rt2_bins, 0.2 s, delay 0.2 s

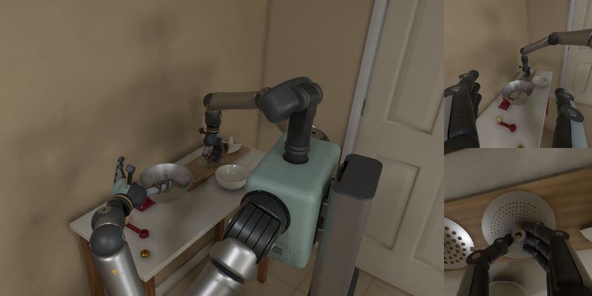R 588 -550 33, 1 0 -100, -31 -95 -1, 16, tips 0 -16 144, 23 14 146, 0 18 146, -23 14 146. L 450 139 378, 28 -96 -7, -94 -26 -21, 126, tips 0 76 145, 23 -74 147, 0 -74 147, -23 -74 147. Base. Camera -157 891 1010, 38 -78 -49, -89 -45 4

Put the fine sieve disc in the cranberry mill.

0 128 128 133 128 128 128 255 128 131 127 128 126 128 128 126 127 128 126 128 128 128 128 128 128 128 0 128 128 128 128 128 128 128 128 128 128 128 128 128 128 128
